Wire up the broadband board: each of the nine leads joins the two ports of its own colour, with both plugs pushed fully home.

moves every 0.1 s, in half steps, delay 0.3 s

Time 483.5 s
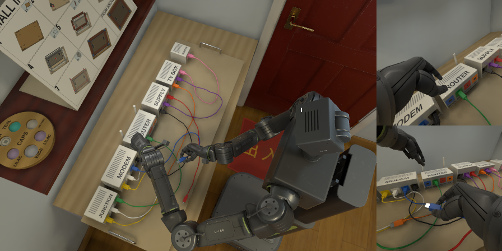C565 R499818358440573467451499587004t513528605i513551605m506538552r491536547l482535543e596814392 L456803376507590544577523440008t513475604i513446605m505463562r492466556l482467550e502776275

hold
hold
R502498502
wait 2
R504500502
R504500502
R504500504 B500502500
R504498506 B500503499
R502498506 B499503499
R504498508 B499503500
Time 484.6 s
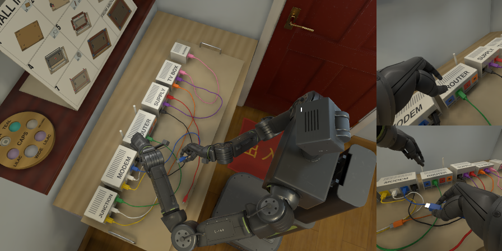C565 R499817359439572467451499587004t513528605i513551605m506538552r491536547l482535543e596814392 L456803377507590544577523440008t513475604i513446605m505463562r492466556l482467550e501776275

R507498510 B499505500
R507498512 B499506499
R505500512 B499506499
R505500514 B499506499
R507498516 B499507499
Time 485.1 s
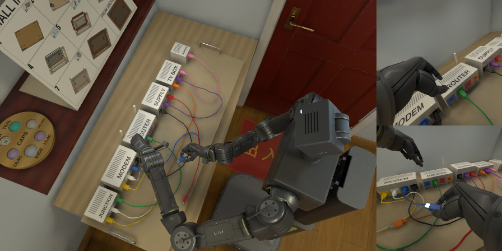C565 R499817359439572467452499587004t513528605i513551605m506538552r491536547l482535543e596814391 L456803375507590543577523440008t513475604i513446605m505463562r492466556l482467550e501776273

R509498517 B498508499
R509498519 B498509498
R509498519500498500500 B498509498
R507498522 B499510499
R507500524 B498511499
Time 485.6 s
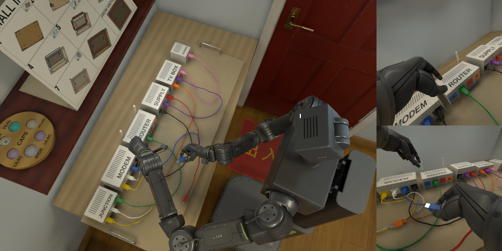C565 R499817358439572467452499588004t513528605i513551605m506538552r491536547l482535543e597814389 L455803372507590543576523440008t513475604i513446605m505463562r492466556l482467550e499776269

R510500525 B498511498
R511500523 B498512498
R512498527 B498512498
R510498527e510496527 B498513498
R510498529500498500500 B498513498
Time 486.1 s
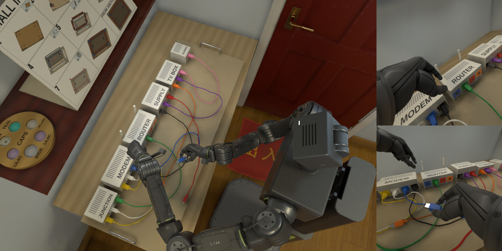C565 R498817358439572467452499588004t513528605i513551605m506538552r491536547l482535543e598814387 L453803367508590543576523439008t513475604i513446605m505463562r492466556l482467550e497776264

R512500529 B497514498
R512498529t502513496r500501500 B497514498
R514498531 B497515498
R512498533 B498515497
R512500533500498500500 B498515497
